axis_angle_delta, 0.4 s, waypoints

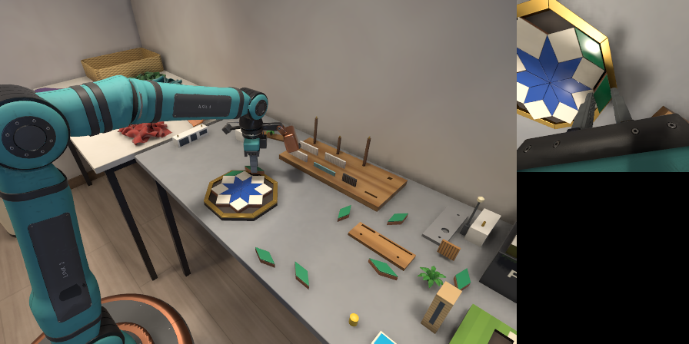R 635 282 57, 0 0 -100, 40 92 0, 28. Base. Camera 387 -508 637, 25 77 -59, 94 -35 -5

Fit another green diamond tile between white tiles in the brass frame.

position: -0.2 -0.3 -1.3; gripper: 2.4
base: 0.0 0.0 0.0
